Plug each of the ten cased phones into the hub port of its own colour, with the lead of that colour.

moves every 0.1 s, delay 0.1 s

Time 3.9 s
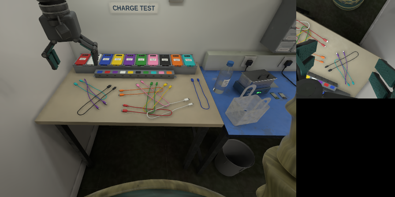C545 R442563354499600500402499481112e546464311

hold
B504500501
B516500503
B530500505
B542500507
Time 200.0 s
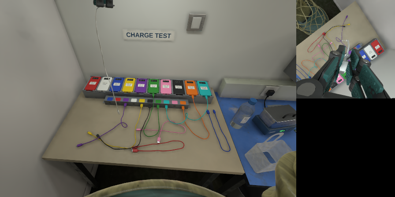C545 R463525384484598489446500584014e543457295

R472500502
R468500502
R462500502e475509510
R457500503e472511512
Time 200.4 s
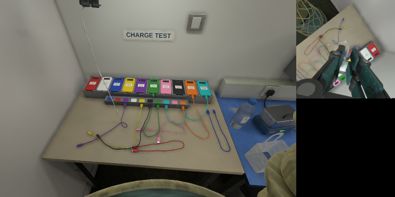C545 R451524385484598489446501584014e533460298

R455500503
R455502503
R459510503
R465519504
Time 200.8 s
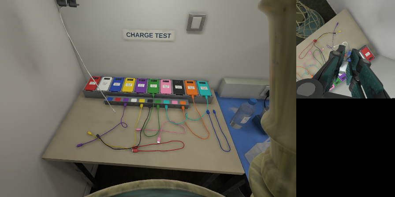C545 R434525386484598489446501584014e522464302

R470532505
R473544506
R476550506501500500500e482516514
R482552506
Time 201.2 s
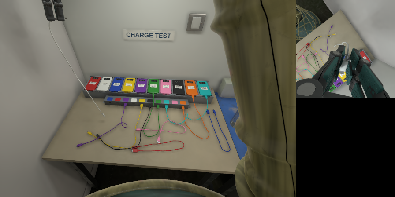C545 R419538389484598488446501584014e510471308

R494552506501500500500
R506550505
R519546504501500499500
R529542504
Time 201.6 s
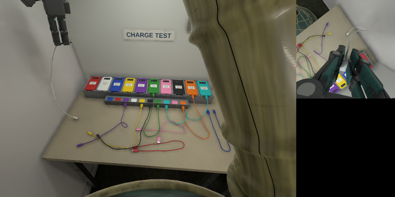C545 R416561391484598489446501584014e506476313

R535539504501500499500
R538538503e519497508
R538537503501500499500e519498509
R537538503501499499500e517500510
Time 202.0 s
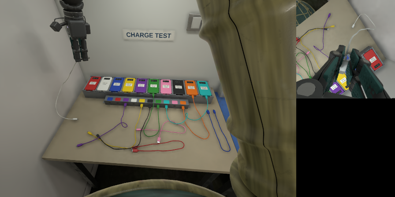C545 R430579393485598490446500584014e512475316

R537538503501496498500e517503513
R537538503500491498500e518506516
R536538503500484499500e520509520
R535540503501479499500e521512524
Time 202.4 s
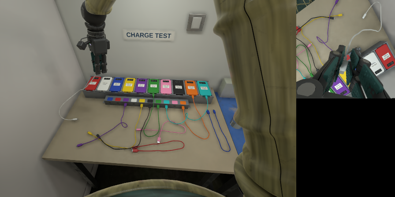C545 R446596394488599491440500580014e520477322

R532543502501474499500e521516527
R529544502501470499500e520520528
R527546502501468499500e517523528
R525547501501469499500e515524527
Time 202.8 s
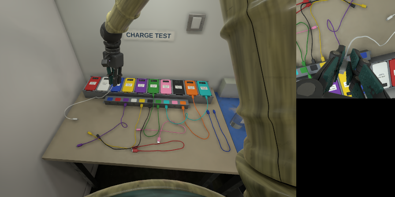C545 R460615395492599488414500552014e530484334

R523547500501473499500e511524525
R522548500501478499500e508524523
R519549501501487500500e502524520
R516549502501495500500e497525518
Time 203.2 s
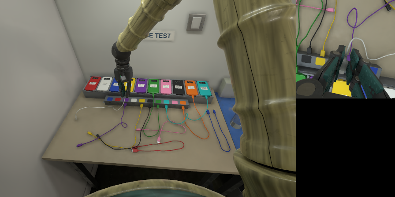C545 R471636396498599488401500513014e535495345

R512548502e493526517
R507546501501499500500e491526516
R503536501e491521513
R501524501501500500500e493515508
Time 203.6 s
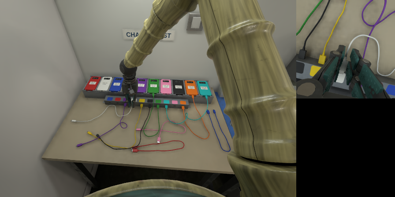C545 R476659396499599488400500508014e532509355

R500511503e496508504
R501503504e499504502
Re501501501
R500500501
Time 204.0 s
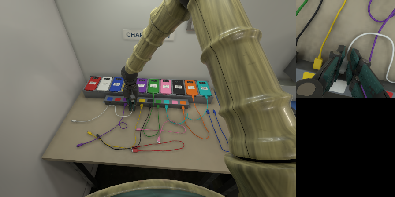C545 R477664398499599489400500508014e531511356

hold
hold
R500500499
R500501499
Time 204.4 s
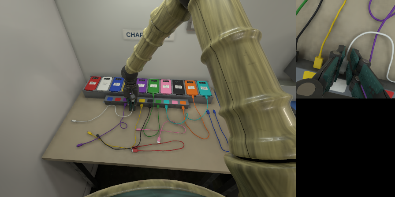C545 R477664398499599489400500508014e532511356

R500501501
R500500502
R500500504
R500500505
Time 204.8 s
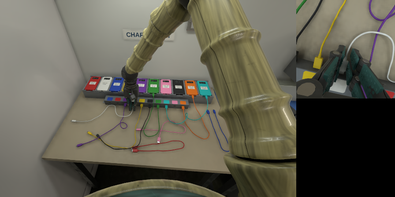C545 R477664398499599489400500508014e532512356

R501500508
R501500510
hold
R500500509
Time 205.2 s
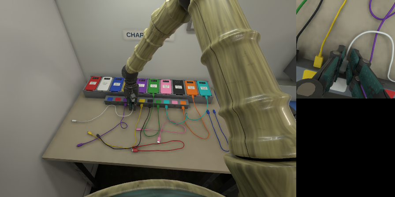C545 R477664400499599487400500508014e533513358

hold
hold
R501500514
R501499520
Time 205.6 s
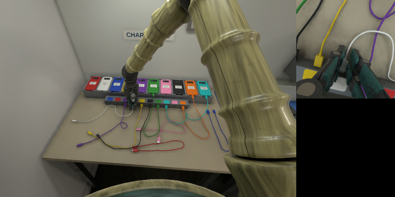C545 R477664400499599487400500508014e533513358

R501499521
R501500519
R501500511
R500500502505500500512
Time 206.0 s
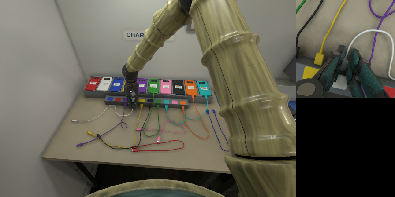C545 R477664402499599485400500508014e534515359

R500499501
hold
hold
hold
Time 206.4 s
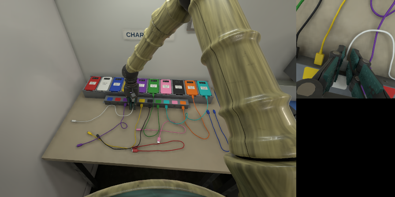C545 R477664400499599488400499508014e533513357

hold
R500499501
hold
hold
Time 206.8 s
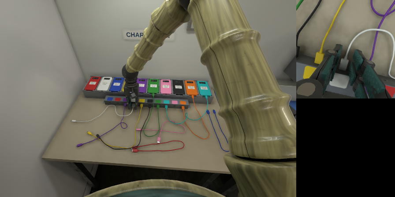C545 R477664401499599489400500508027e532512357

hold
R500490500e504494497
R500478500500500500533e507487494
R500464499500498500500e511478489
R497456496500494500500e512474485
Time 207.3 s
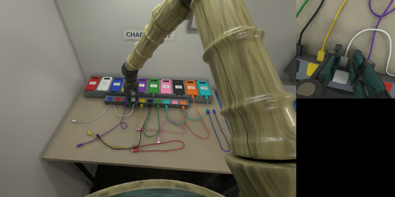C545 R477659401499599489400500508030e534509355

R485460487500485500500e505477485
R474472475500476499500e495485488
R465490466499470499500
R461502462499466500500
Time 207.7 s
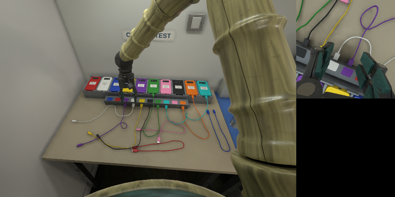C545 R471643395501599490401500486060e535500349

R460508461499462500500
R461508461499460500500
R460508461499458500500e476510501
R460507461499458500500e476511501
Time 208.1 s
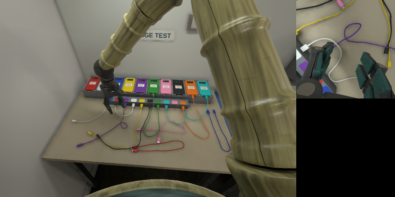C545 R454645378507599491424500435060e525501348

R461508461499458500500e474511499
R461508461500459500500e472511497
R461508461500462500500e471512496
R461509461500465500500e470513495
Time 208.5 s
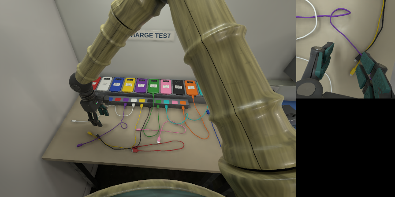C545 R435649359512599498486500401060e510507347

R462512464500470500500
R465514467499475500500
R474513474499483500500
R483510482500491501500
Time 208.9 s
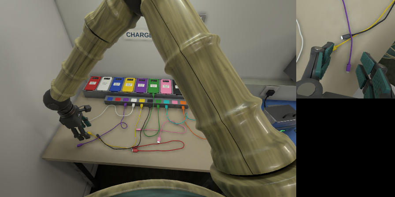C545 R421653346512599503525500403060e499512345

R492505491
hold
hold
hold
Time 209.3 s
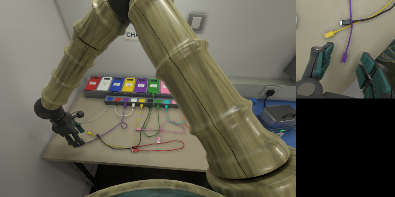C545 R416656341511599504533500406060e494514343

hold
hold
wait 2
R501509498500499500462
R502518498e494512504
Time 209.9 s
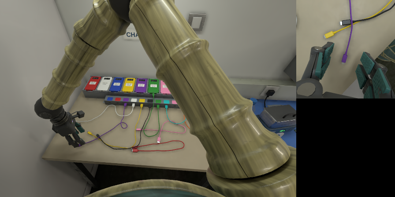C545 R416656341511599504533500405060e494514343

R501524498e497521511
R501524499e500526515
R501519500500499500500e500520511
R500512500e498510504
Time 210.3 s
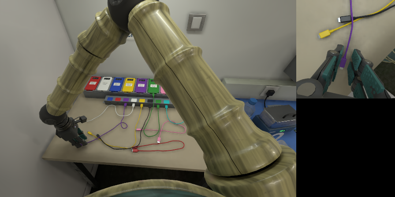C545 R417666340511599504533500406022e493522347

R500505499e498504501
hold
R500501500500500500478
hold
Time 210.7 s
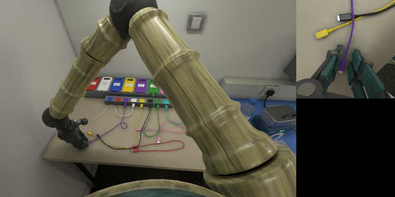C545 R417669340511599504534500406021e493525348

hold
R500501500
hold
hold
R501492501
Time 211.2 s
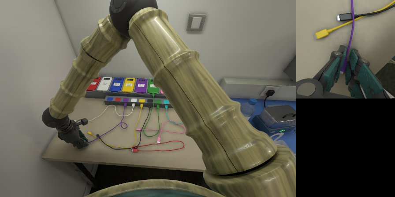C545 R417669340511599504534500406011e493525348

R504482501500501500500
R510470502500504500500
R518463504500507500500e526473499
R527462507500515500500e533469499
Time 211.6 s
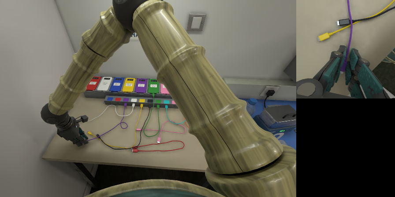C545 R419662341511599504532500405011e496519347

R535466508499523500500e536468497
R540469509499529500500e538468495
R543472510500533499500e539469494
R545475511500536499500
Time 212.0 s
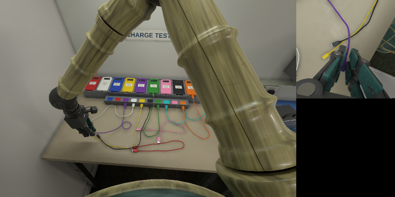C545 R433646344511599500501500400011e512505346

R545477512500538500500
R545480515500540500500
R545483519500541500500e536478490
R543488525500540500500e535484493
